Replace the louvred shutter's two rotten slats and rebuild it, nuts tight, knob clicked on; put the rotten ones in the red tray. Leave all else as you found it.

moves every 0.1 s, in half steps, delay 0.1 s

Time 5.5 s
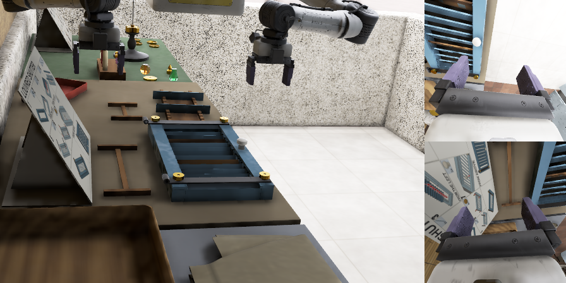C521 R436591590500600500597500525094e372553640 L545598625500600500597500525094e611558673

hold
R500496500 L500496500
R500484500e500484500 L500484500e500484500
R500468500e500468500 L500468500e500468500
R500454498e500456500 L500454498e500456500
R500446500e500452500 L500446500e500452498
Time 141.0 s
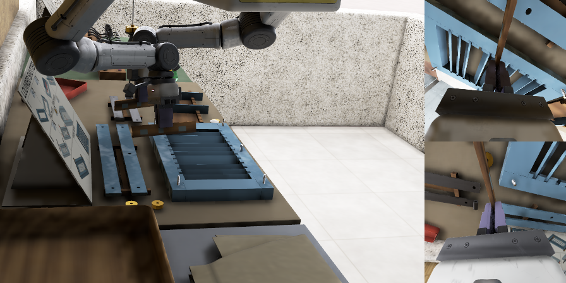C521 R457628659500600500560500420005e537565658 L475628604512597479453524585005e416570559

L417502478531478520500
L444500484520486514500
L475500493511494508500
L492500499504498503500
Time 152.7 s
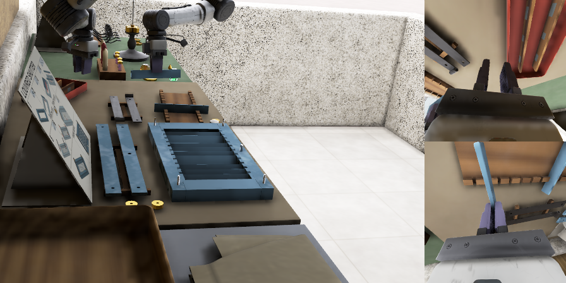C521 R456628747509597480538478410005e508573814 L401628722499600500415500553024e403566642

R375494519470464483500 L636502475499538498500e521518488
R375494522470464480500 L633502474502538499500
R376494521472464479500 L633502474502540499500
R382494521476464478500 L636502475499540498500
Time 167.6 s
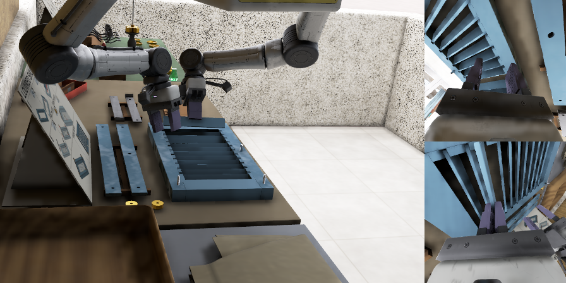C521 R498635641511576436517435426005e569575657 L477631605525596488412528537047e417573550

R504518487502500500500 L412504481507410540500
L433510486500420536500
L453524490498450522500
L463538492498480510500e498498487
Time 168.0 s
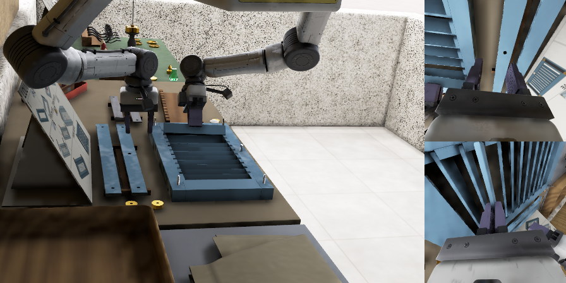C521 R499639639511577437517436425005e569577654 L459633601501600500402501478047e415571534

L475544492e497498495
L489542496
L500528500
hold
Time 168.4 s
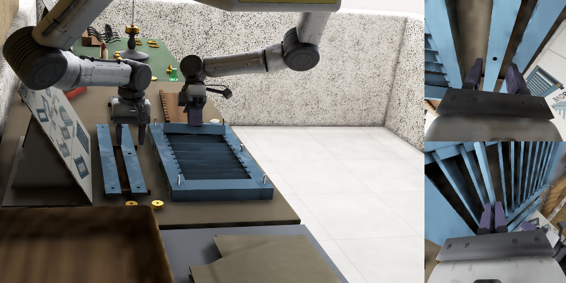C521 R498639639511577437517436425005e570577654 L456641600500600500403500476047e414571533

hold
hold
R500500498
R501504496
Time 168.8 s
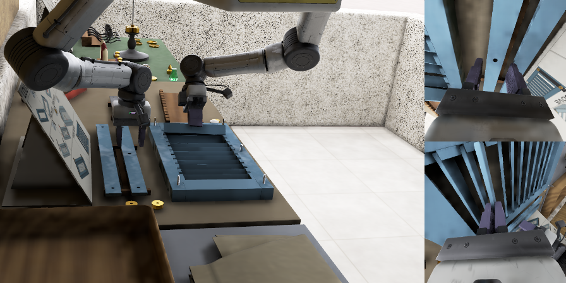C521 R498639639511577437517436425005e570577654 L456641600500600500403500477047e415572533

R499506494
R501508494
R501506494
R503506496
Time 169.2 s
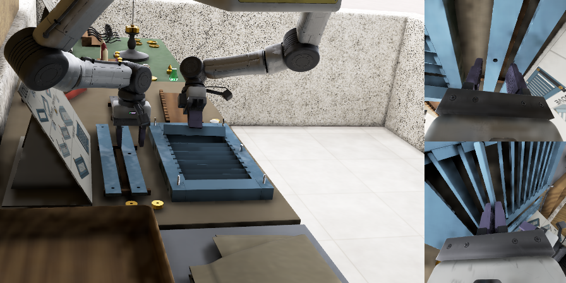C521 R499640638511576436517436425005e569578653 L456641600500600500403500477047e415572533

R503504496
R502504498
R504502499
hold
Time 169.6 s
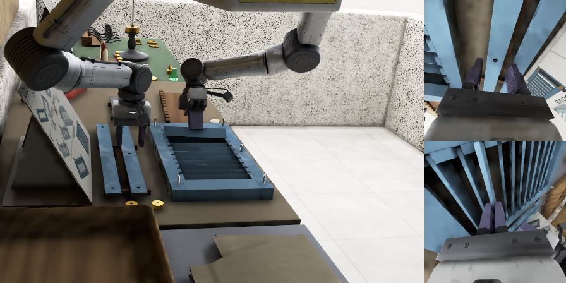C521 R499641637511577437517436425005e570578653 L456641600500600500403500477047e415572533

R502502498
R501506496
R501508494500498498500
R499508494501496496500
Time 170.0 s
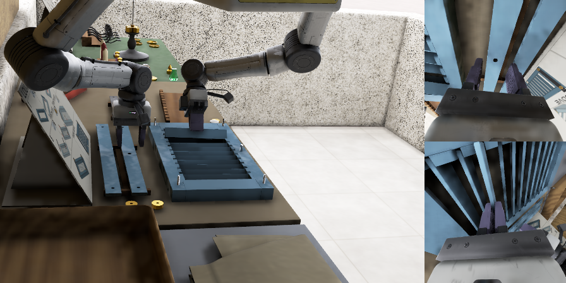C521 R500642637511577437517436425005e570578653 L456641600500600500403500477047e415572533

R499508494
R499508492500498498500
R501508492
R501508492
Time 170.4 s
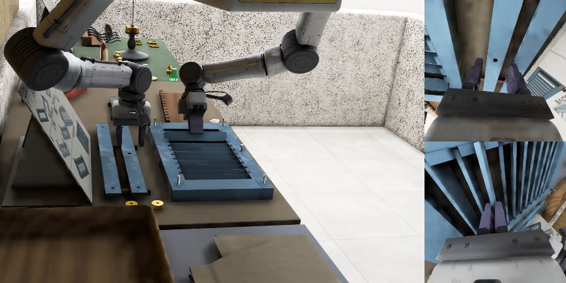C521 R500643635514576437518436426005e568578652 L456641600500600500403500477047e415572533

R501510492
R501510492
R501510492
R503508492
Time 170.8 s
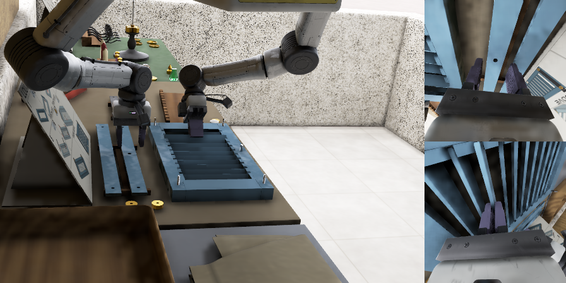C521 R500645634514576437518436426005e568579651 L456641600500600500403500477047e415572533

R503510492
R503510492
R501508492
R501504496
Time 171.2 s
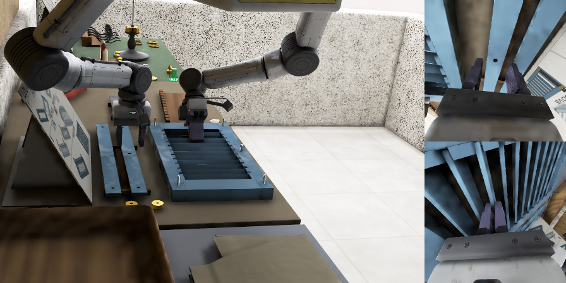C521 R500647632514576437518436426005e568580650 L456641600500600500403500477047e415572533

R500502498
hold
hold
R500500500500500500510
R500500500500500500507
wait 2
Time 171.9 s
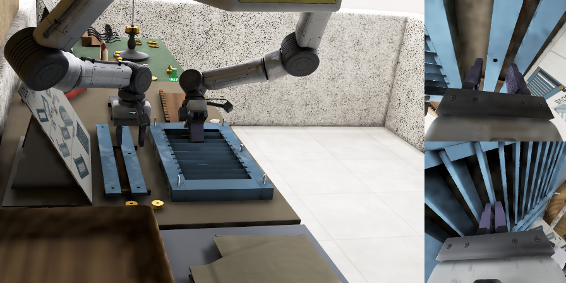C521 R500648632514576437518436426005e568580649 L456641600500600500403500477047e415572533

hold
hold
R500498502
R496490510
R495480517
